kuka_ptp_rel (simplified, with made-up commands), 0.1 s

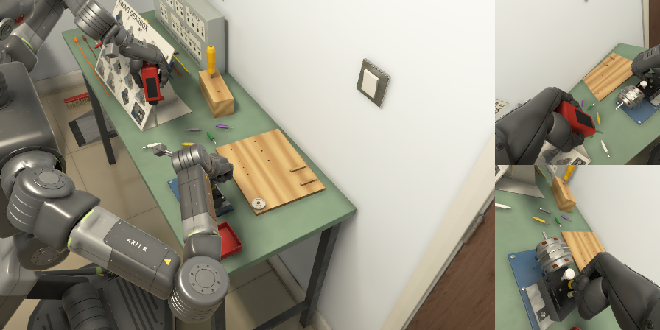R joints 62 53 -71 127 48 -66 41, 412 -124 88, 0 0 -100, 84 55 1, 0, tips 21 44 80, 17 47 124, 6 44 74, -10 40 66, -22 39 60. L joints 112 46 -82 135 78 -89 79, 364 113 286, 0 0 -100, -98 17 0, 35, tips 5 -20 123, 21 -69 125, 6 -71 126, -13 -71 122, -27 -67 109. Torso joints 283. Base. Camera 77 -841 992, 37 59 -72, 86 -51 3

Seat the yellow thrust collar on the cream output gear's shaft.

R: PTP_REL {A1 0.12, A2 0.77, A3 -0.01, A4 -0.45, A5 1.81, A6 1.64, A7 -3.08}
L: GRIP(20.2)
